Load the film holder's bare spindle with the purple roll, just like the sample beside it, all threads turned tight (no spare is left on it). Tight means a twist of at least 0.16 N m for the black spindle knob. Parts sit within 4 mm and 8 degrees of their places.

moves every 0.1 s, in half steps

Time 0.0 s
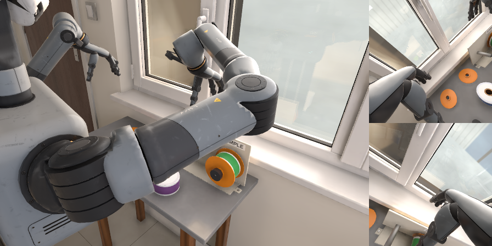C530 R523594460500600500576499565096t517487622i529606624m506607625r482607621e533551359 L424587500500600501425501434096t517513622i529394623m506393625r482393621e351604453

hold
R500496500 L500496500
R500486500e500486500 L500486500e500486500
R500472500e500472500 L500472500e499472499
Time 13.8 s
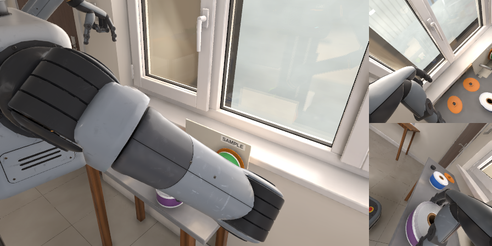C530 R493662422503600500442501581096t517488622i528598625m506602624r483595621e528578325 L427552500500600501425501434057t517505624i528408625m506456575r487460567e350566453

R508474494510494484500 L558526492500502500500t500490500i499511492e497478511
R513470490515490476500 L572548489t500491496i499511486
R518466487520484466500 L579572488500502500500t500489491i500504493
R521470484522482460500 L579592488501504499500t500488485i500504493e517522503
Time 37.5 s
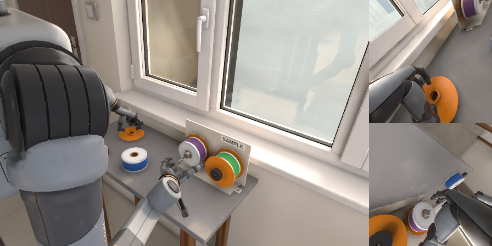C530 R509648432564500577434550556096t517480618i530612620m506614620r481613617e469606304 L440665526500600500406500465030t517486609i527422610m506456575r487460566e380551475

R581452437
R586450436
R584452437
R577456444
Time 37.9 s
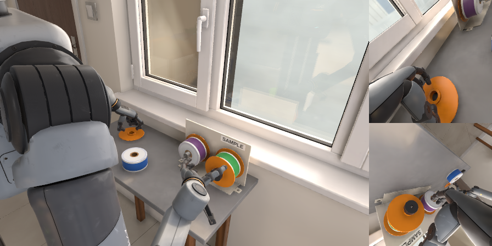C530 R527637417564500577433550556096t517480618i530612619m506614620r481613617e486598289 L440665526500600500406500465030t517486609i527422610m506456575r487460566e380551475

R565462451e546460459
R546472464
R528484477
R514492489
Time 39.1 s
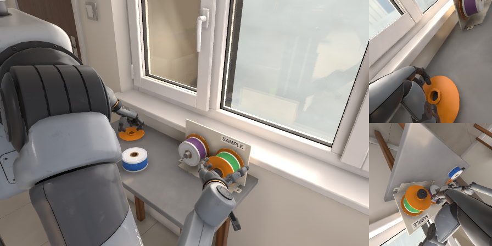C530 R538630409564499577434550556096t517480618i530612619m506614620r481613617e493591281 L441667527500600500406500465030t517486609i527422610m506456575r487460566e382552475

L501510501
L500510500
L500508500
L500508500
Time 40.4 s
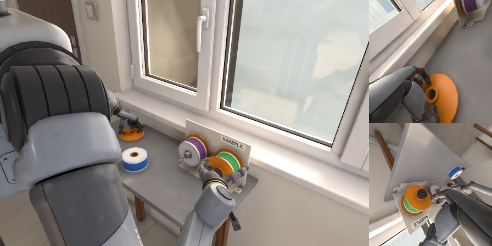C530 R538630409564499577434550556096t517480618i530612620m506614620r481613617e493591281 L441670527500600500406500465030t517486609i527422609m506456575r487460566e383555475

Lt501497499i500503500
Lt501496499i500505500
L499502501t500496499
Lt500495500i500505500
Li500505500
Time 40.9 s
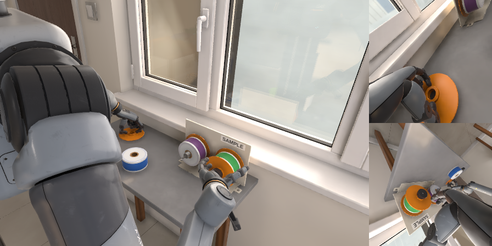C530 R538630409564499577434550556096t517480618i530612620m506614620r481613617e493591281 L441670528500600500406500465022t517481608i526428609m506456575r487460566e384555475

Lt500497500i500505500
Lt500502499i500501499
L500502500t500499499i500503499m500500499
Lt501497499i500503498m500500497r500500498
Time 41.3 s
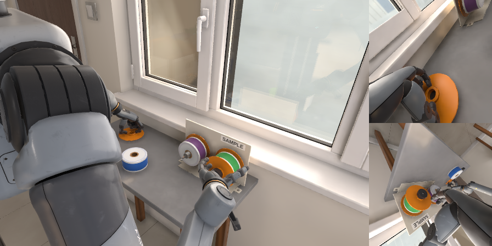C530 R538630409564499577434550556096t517480618i530612619m506614620r481613617e493591281 L441670528500600500406500465021t517481607i526430609m506456574r487460566e384556475

L500502500i500504499r500500497
Lt500496499m500500497
L501502499m500500497r500500497
Lm500500497
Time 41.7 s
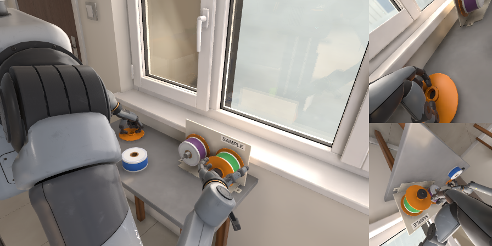C530 R538630409564499577434550556096t517480618i530612619m506614620r481613617e493591281 L441670528500600500406500465020t517479607i526430609m506456570r487460562e384556475

Lr500499498
hold
hold
L500496494504504501500
L500486486509508503500
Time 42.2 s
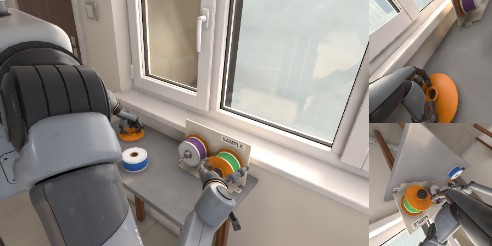C530 R538630409564499577434550556096t517480618i530612619m506614620r481613617e493591281 L441670527499600502406500467019t517479607i526430609m506456569r487459561e382555475

L501472473517514503500
L505458460523518503500t501497499i499506498m500500499r500499499
L511450452527522504500t501496499i499507498m500500498r500499498
L518448450531524505500
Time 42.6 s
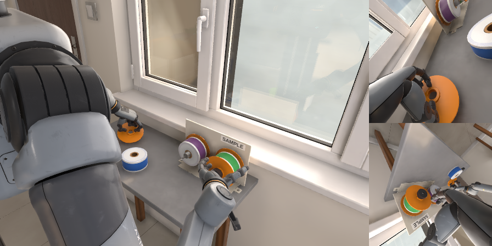C530 R538630409564499577434550556096t517480618i530612620m506614620r481613617e493591281 L442661518498598520402501481019t517479608i526430609m506456567r487458560e366555469

L522448449533526507500t501494499i499508498m500500497r500499497
L531448438537530505500
L540448425540532505500
L545454418541532507500t501494498m500499498r500500499e469522466
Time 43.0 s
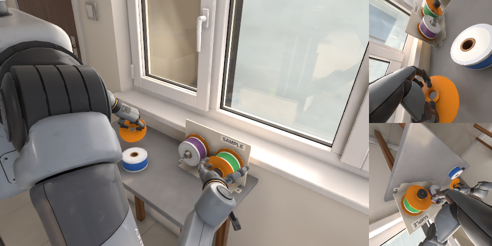C530 R538630409564499577434550556096t517480618i530612619m506614620r481613617e493591281 L449649504500588547400498504019t517479608i526431610m506456565r486457557e353560459

L547460418544534507500e483524475
L550468418542534505500e494532477
L553474418541534507500e503536480
L554482416541534507500e513542484
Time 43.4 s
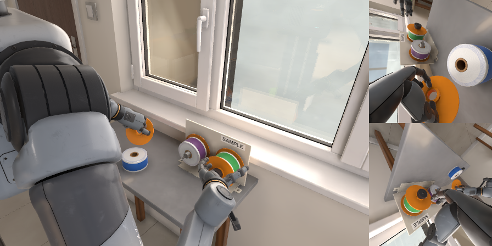C530 R538630409564499577434550556096t517480618i530612620m506614620r481613617e493591281 L460642487512568572404488527019t517479608i526431610m506455563r486457557e351566454

L557488416542534508500
L557496416542534508500
L560500419541534507500
L559508420541534507500
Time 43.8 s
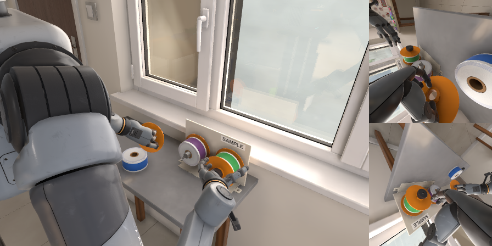C530 R538630409564499577434550556096t517480618i530612620m506614620r481613617e493591281 L473640469529543585415471543019t517479608i526431610m506455563r486457557e357577451

L560516425541534507500
L562522426541534507500
L563528430540534508500e559540491
L563534439540532508500e564534495
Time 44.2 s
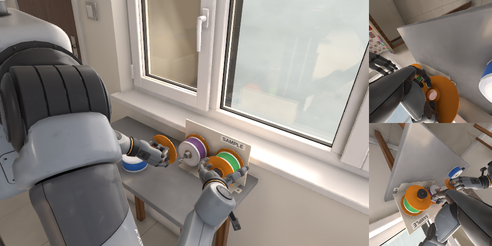C530 R538630409564499577434550556096t517480618i530612619m506614620r481613617e493591281 L487644453549518585429451551019t517479608i526431610m506455563r486457557e368588448

L559536451538530507500
L552532464531528505500
L541526478523522505500
L527518490516514504500
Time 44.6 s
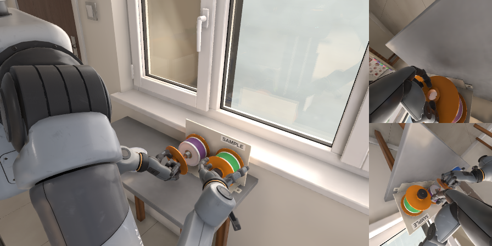C530 R538630409564499577434550556096t517480618i530612619m506614620r481613617e493591281 L498650446563501578440437550019t517479608i526431610m506455563r486457557e380593446

L514510497509508503500
hold
L501500501
L500500500
hold
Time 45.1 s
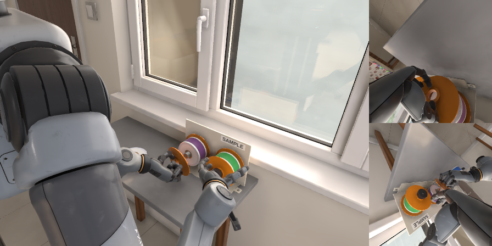C530 R538630409564499577434550556096t517480618i530612619m506614620r481613617e493591281 L500651446565500576442435550019t517479608i526430610m506455563r486457557e383594446

hold
L500500500497496503500
L501498501496492504500
L504496501492488506500
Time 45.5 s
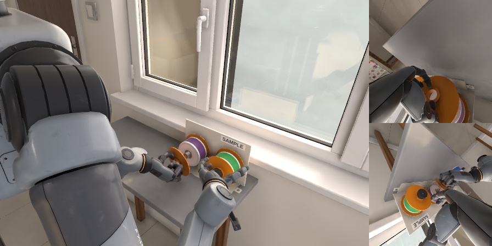C530 R538630409564499577434550556096t517480618i530612619m506614620r481613617e493591281 L500651446562503579441435549019t517479608i526430610m506455563r486457557e383594446

L506494503489486509500
L507494504487484510500
L510496510489484509500
L514498514493488507500
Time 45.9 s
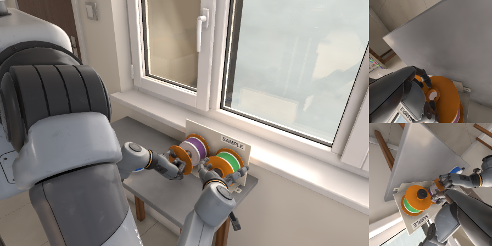C530 R538630409564499577434550556096t517480618i530612620m506614620r481613617e493591281 L501651448552514584440436548019t517479608i526430610m506455563r486457557e385596444

L514498517494492506500
L516500518
L514498517
L510498513
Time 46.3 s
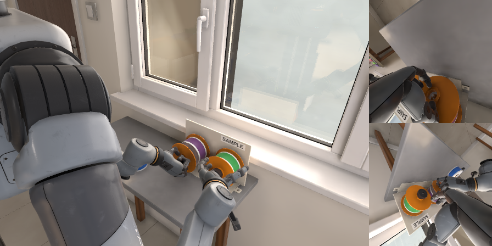C530 R538630409564499577434550556096t517480618i530612620m506614620r481613617e493591281 L505650452550517585440435547019t517479608i526430610m506455563r486457557e389596444

L506500508
hold
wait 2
L501498501
L503498503
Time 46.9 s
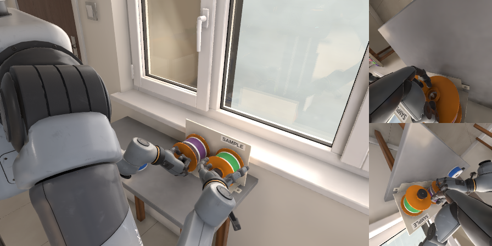C530 R538630409564499577434550556096t517480618i530612620m506614620r481613617e493591281 L505651453550517585440435548019t517479608i526430610m506455563r486457557e389596445

L504498504
L504500504
L504500507
L504500507
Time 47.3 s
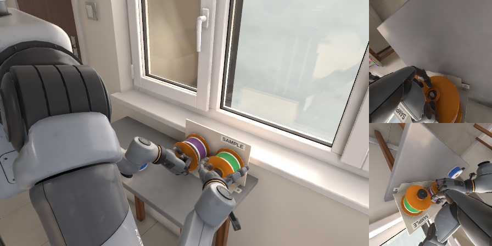C530 R538630409564499577434550556096t517480618i530612619m506614620r481613617e493591281 L506650454550517585440435548019t517479608i526430610m506455563r486457557e390596445

L503498506
L504498504
L504500504
L506500506
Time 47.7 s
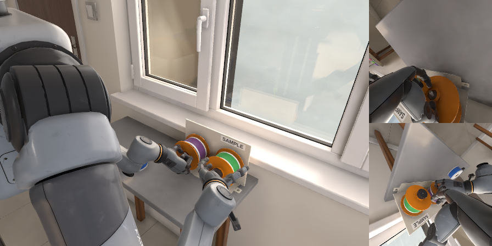C530 R538630409564499577434550556096t517480618i530612619m506614620r481613617e493591281 L507650455550517585440435547019t517479608i526430610m506455563r486457557e391596445

L506500506
L503500506
L501500504
L503500506
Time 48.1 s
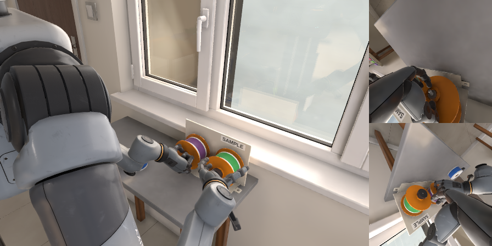C530 R538630409564499577434550556096t517480618i530612619m506614620r481613617e493591281 L508650456550517585440435548019t517479608i526430610m506455563r486457557e391595446

hold
hold
L500498500t501495498i500507497
Lt500498499i500503499
L499500499t500501500i500499500
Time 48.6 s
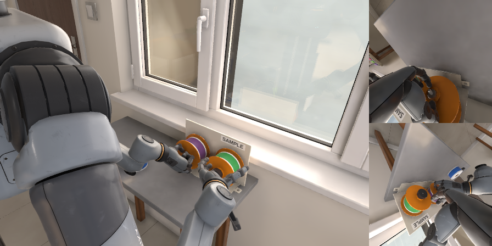C530 R538630409564499577434550556096t517480618i530612620m506614620r481613617e493591281 L508650456550517585440435548019t517479608i526430610m506455563r486457557e392595446

L497500497
L496500496t500502500i500498500
L493500493t500503500i500497500
L489500486t500506500i501494499m500501503r500501503
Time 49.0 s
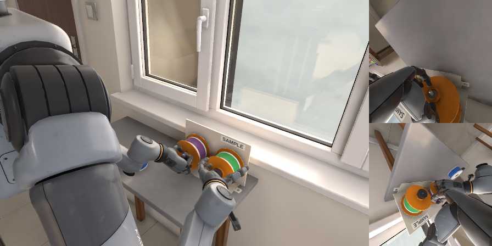C530 R538630409564499577434550556096t517480618i530612620m506614620r481613617e493591281 L507650455550517585440435548023t517481608i526428610m506455563r486457557e391595446

L484500479t500506501i501493500m500500506r500502506
L480500475t500504501m500500506r500502507
L480500475t500501500m500500506r500501506
L484500479m500500505r500500504
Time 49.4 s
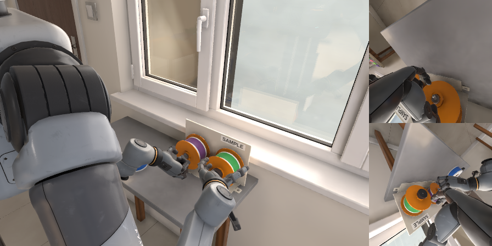C530 R538630409564499577434550556096t517480618i530612619m506614620r481613617e493591281 L503650450550517585440436548031t517486609i527421610m506456571r487460565e388596444

L489500486m500501505
L494500494m500500503
Lr500500501
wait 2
Lt500500501i500499501
Lt500504507i500494508
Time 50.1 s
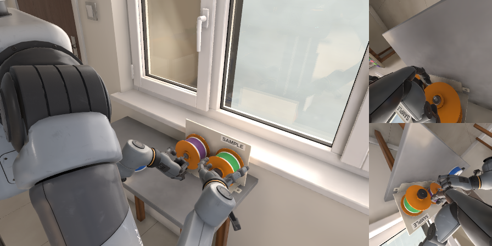C530 R538630409564499577434550556096t517480618i530612620m506614620r481613617e493591281 L502650449550517585440435548031t517486609i527421610m506456575r487459567e386596443

Lt500513513i501484514
Lt500522512i502479512
Lt500521506i501484505
hold
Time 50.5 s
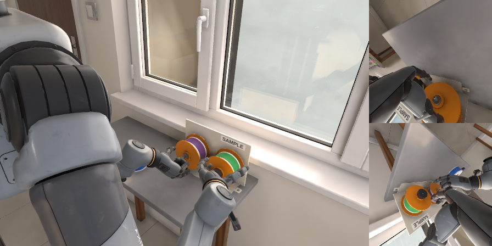C530 R538630409564499577434550556096t517480618i530612620m506614620r481613617e493591281 L502650449550517585440435548062t517506622i529399625m506456575r487459567e386596443

Li500496499
Lt500503500
hold
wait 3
L487500504494498500500t500488502i499510502
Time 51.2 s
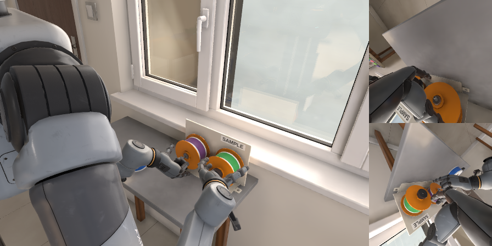C530 R538630409564499577434550556096t517480618i530612619m506614620r481613617e493591281 L502650449550517585440435548071t516513622i529395624m506456575r487459567e386596443

L472498512487494502500t500483502i498516502
L451494522477488503500t500484501i498515501
L432490532468484505500t500491500i499510500
L414486539459480505500t500497500i500502500
